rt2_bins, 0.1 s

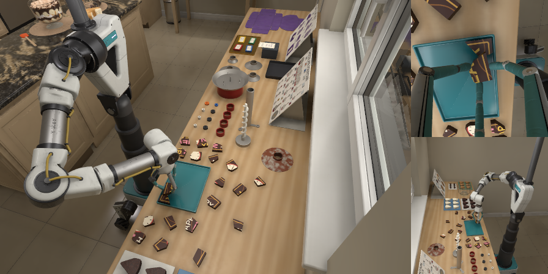R 317 -234 47, 0 0 -100, -81 59 0, 41, tips 0 -25 200, 24 14 200, -24 14 199. Base. Camera 703 -763 1002, -25 65 -72, 95 31 -5

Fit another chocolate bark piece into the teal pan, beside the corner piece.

0 127 128 128 128 128 126 217 128 128 128 128 128 128 128 128 128 128 128 128
